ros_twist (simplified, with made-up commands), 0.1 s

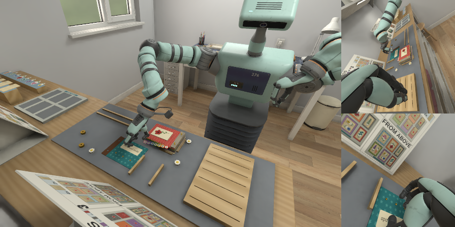R 652 -274 893, 0 0 -100, 94 -34 0, 24, tips 13 14 90, 13 65 91, 5 36 62. L 383 126 1053, 0 0 -100, -54 84 0, 0, tips 12 -34 104, 18 -42 105, 4 -41 105. Base. Camera 979 37 1345, -72 -38 -58, -48 88 2

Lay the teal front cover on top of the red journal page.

right_twist: {linear: {x: 0.079, y: -0.060, z: -0.032}, angular: {x: 0.03, y: 0.09, z: 0.72}}
right_gripper: {position: 0.024}
right_thumb: {thumb_x: 0.000, thumb_y: 0.000, thumb_z: 0.000}
right_index: {index_x: 0.000, index_y: 0.000, index_z: 0.000}
right_middle: {middle_x: 0.000, middle_y: 0.000, middle_z: 0.000}
left_twist: {linear: {x: 0.000, y: 0.000, z: 0.000}, angular: {x: 0.00, y: 0.00, z: 0.00}}
left_gripper: {position: 0.000}
left_thumb: {thumb_x: 0.000, thumb_y: 0.000, thumb_z: 0.000}
left_index: {index_x: 0.000, index_y: 0.000, index_z: 0.000}
left_middle: {middle_x: 0.000, middle_y: 0.000, middle_z: 0.000}
cmd_vel: {linear: {x: 0.000, y: 0.000}, angular: {z: 0.00}}
